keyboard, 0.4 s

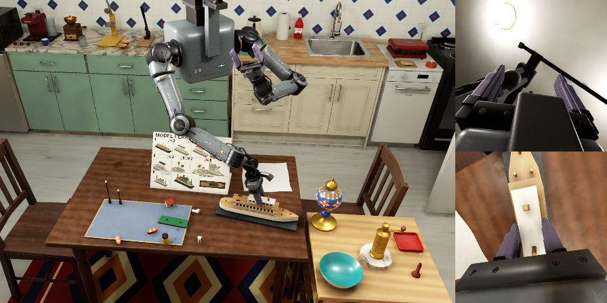R 175 1257 1450, 31 95 -9, -28 0 -96, 39. L 75 585 1609, -45 -88 -13, 84 -37 -40, 94. Base. Camera 1379, 1 56 83, 100 -1 0

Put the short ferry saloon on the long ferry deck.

R> z13
